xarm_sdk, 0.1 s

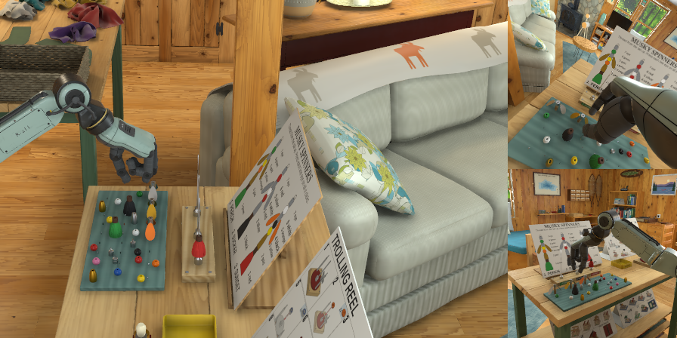R 679 -3 1002, 7 15 -99, 93 -36 1, 12, tips 19 34 149, 21 78 150, 8 53 90, -13 49 80. Camera 200 -1578 1865, 39 80 -45, 91 -42 5
arm.set_servo_cartesian([678.5, -2.7, 1001.7, 179.5, -9.5, 69.1])
arm.set_gripper_position(88)
arm.move_thumb(19.2, 34.2, 148.5)
arm.move_index(20.9, 77.7, 150.3)
arm.move_middle(8.2, 52.9, 89.9)
arm.move_ring(-13.4, 48.6, 79.6)

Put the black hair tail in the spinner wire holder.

arm.set_servo_cartesian([672.6, 20.4, 994.7, 179.8, -9.7, 69.2])
arm.set_gripper_position(84)
arm.move_thumb(19.3, 33.8, 148.5)
arm.move_index(20.9, 77.5, 150.3)
arm.move_middle(8.2, 52.5, 89.3)
arm.move_ring(-13.4, 48.6, 79.5)
